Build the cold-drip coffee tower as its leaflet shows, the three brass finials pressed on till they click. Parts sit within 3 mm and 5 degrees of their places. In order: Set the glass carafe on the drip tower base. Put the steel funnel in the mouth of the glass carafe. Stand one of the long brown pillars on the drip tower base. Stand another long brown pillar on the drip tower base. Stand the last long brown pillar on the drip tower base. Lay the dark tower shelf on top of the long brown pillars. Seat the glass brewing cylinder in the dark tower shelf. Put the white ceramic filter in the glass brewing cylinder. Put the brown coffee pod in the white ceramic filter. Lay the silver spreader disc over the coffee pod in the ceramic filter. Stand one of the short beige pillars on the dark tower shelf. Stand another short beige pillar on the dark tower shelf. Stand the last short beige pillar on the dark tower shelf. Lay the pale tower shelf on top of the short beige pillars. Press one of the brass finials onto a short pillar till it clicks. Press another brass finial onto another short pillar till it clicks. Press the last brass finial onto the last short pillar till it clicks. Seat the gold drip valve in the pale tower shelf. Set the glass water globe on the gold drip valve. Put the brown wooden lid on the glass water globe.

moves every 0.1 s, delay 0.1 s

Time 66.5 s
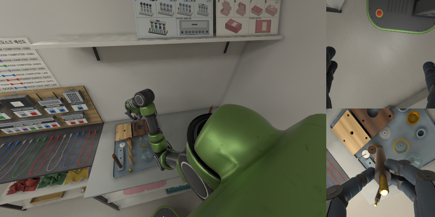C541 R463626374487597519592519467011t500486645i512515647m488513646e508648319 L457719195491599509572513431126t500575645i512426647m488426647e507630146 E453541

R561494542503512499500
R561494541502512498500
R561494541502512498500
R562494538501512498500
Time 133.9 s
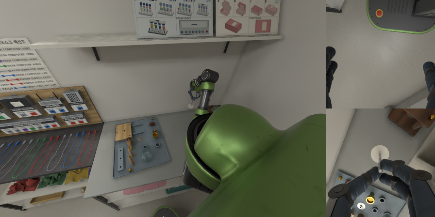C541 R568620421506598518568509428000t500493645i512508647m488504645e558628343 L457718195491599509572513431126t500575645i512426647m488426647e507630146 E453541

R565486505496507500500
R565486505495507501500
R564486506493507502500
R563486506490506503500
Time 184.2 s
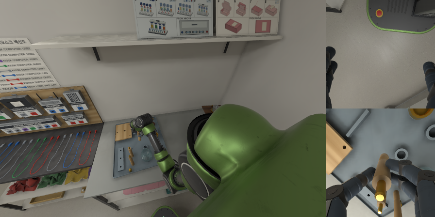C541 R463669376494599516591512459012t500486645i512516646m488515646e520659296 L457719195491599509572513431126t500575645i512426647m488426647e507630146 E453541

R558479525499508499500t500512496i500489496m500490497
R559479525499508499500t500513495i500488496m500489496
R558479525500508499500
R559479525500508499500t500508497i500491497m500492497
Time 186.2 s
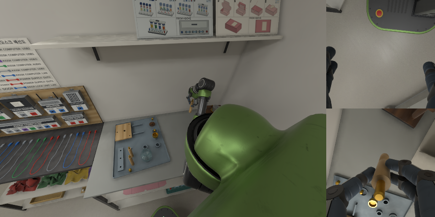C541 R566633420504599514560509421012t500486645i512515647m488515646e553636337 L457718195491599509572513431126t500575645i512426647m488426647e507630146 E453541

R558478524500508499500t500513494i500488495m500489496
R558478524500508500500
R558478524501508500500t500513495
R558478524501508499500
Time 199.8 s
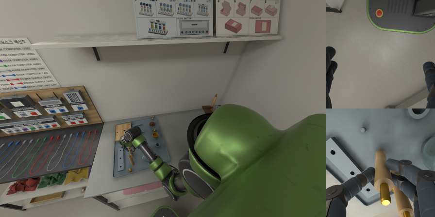C541 R443688350500600500598500479012t500486645i512516647m488513646e518660290 L457719195491599509572513431126t500575645i512426647m488426647e507630146 E453541

R508451504500501500500
R516445508500504500500
R524445513500506500500t500510496i500489496m500493497
R534451518500508499500t500511496i500488496m500492497
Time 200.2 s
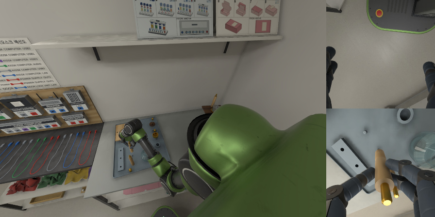C541 R448670353500600500597500475012t500486644i512516647m488513646e515659295 L457719195491599509572513431126t500575645i512426647m488426647e507630146 E453541

R542458523500508499500t500513495i500487495m500491496
R550468527500508499500
R553476529500508499500
R556482530499508499500m500492497
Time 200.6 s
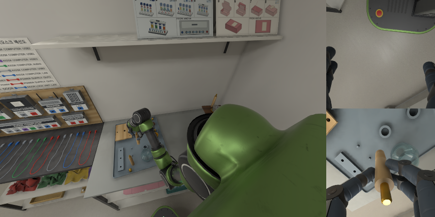C541 R464657362500600500594500466011t500486644i512515647m488513646e516657301 L457719195491599509572513431126t500575645i512426647m488426647e507630146 E453541

R556484530500508499500
R556485530502508500500
R556485530504508501500t500511496m500493498
R556485529505508501500t500508497i500490496m500495498
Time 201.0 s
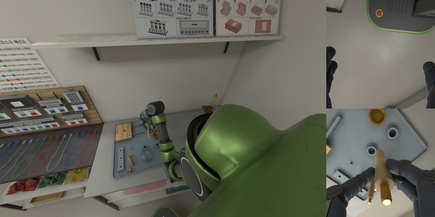C541 R483652372500600502590501457011t500486644i512515647m488513646e521656306 L457718195491599509572513431126t500575645i512426647m488426647e507630146 E453541

R557484529506508501500
R557485528507508501500t500509497
R557485528507509501500t500508497
R557485526507509500500
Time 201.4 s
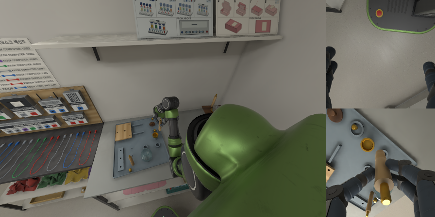C541 R503647383498600509585507448012t500485645i512515646m488513646e527655310 L457718195491599509572513431126t500575645i512426647m488426647e507630146 E453541

R557485525506508499500
R558485524506508499500t500510496i500489496m500494498
R558485523506508499500t500508497i500490496m500495498
R559484522505509498500
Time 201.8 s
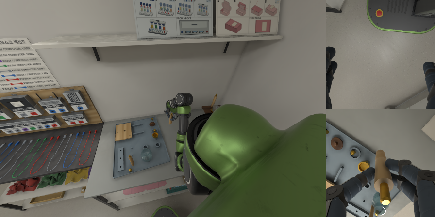C541 R524642392500599516580510440012t500485645i512515646m488513646e535653316 L457718195491599509572513431126t500575645i512426647m488426647e507630146 E453541

R559484520505509498500
R560484519504509497500t500509497
R560484518503508498500t500508497
R560484517502508498500t500509497
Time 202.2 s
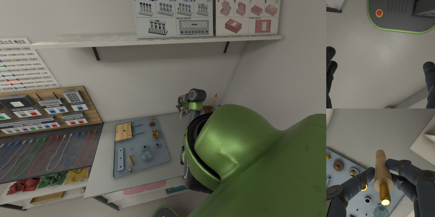C541 R545636399504598521573512433012t500485645i512515646m488513646e543650321 L457718195491599509572513431126t500575645i512426647m488426647e507630146 E453541

R560484516502508498500t500508497
R560485515501509497500
R561484514501509498500t500510496i500489496m500494498
R561484512500509498500t500509496i500490496m500495498
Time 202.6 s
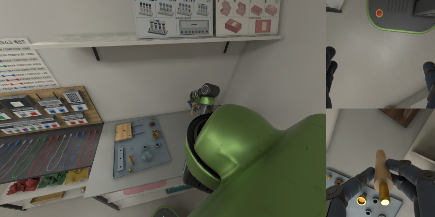C541 R567631405508597521566511426012t500485645i512515646m488513646e553644327 L457718195491599509572513431126t500575645i512426647m488426647e507630146 E453541

R562484511499508499500t500511496i500489496m500494498
R562484510497508499500t500509497i500490496m500495498
R562484510496508500500t500510496i500488496m500494498
R562484510495508501500t500512495i500487495m500492497
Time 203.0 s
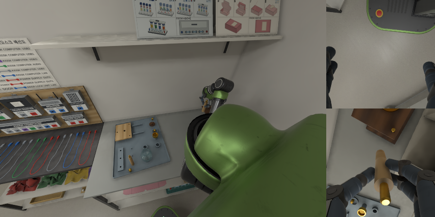C541 R589626409510598517558508419012t500485645i512515646m488513646e564635333 L457718195491599509572513431126t500575645i512426647m488426647e507630146 E453541

R562484510494509502500t500513495
R562484511491509503500
R562484511489508504500
R559485510489507505500
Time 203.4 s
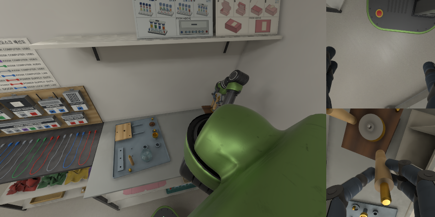C541 R611621413507600506549502413011t500486645i512515646m488513646e577620339 L457718195491599509572513431126t500575645i512426647m488426647e507630146 E453541

R556488509490507505500
R552498508493507504500
R548509507497507502500
R537524506499506500500
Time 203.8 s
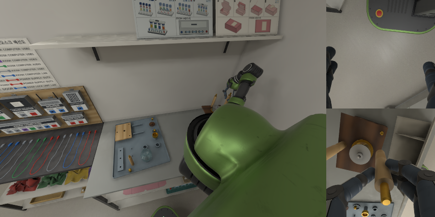C541 R630620415501600495542495409011t500486645i512515646m488513646e588602343 L457718194491599509572513431126t500575645i512426647m488426647e507630146 E453541

R525535504501504499500
R512536503
R504530501501501499500
R500517500t500510496i500488495m500494497
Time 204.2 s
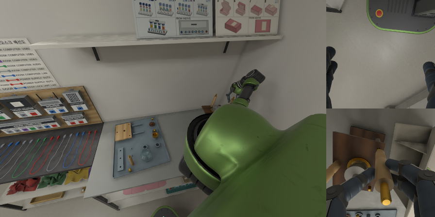C541 R637632417501600495539495408011t500486645i512515646m488513646e589602341 L457718195491599509572513431126t500575645i512426647m488426647e507630146 E453541

R499508499t500507497i500490496m500495498
hold
hold
Rt500508497m500496499
hold
